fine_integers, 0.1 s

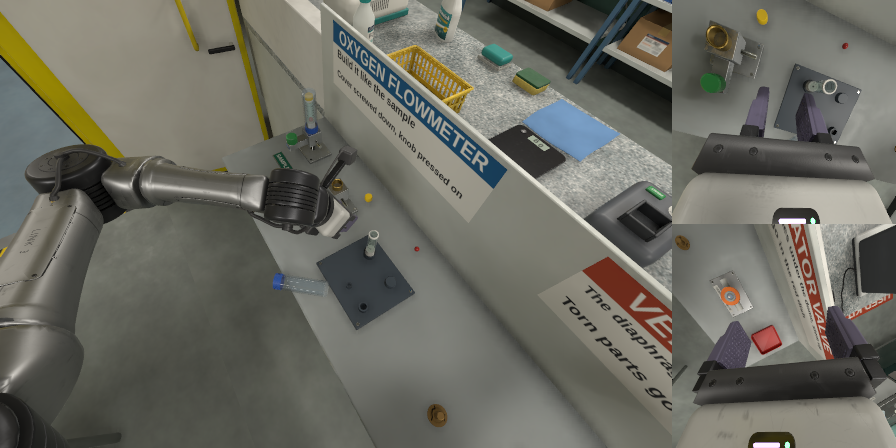R 290 -402 367, 46 6 -88, 71 -63 33, 94. L 498 186 136, 53 -18 -83, -32 -95 0, 36. Base. Head 30 59. Camera 219 34 633, 44 26 -86, 50 -87 0
28982,-40150,36740,26144,12747,6861,9400,49838,18607,13609,28822,-4825,8740,3574,0,0,0,5251,10307

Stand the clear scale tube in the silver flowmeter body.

28976,-40156,36741,26143,12751,6867,9400,48534,14058,12496,28675,-4778,8980,3574,-7,2,0,5245,10307
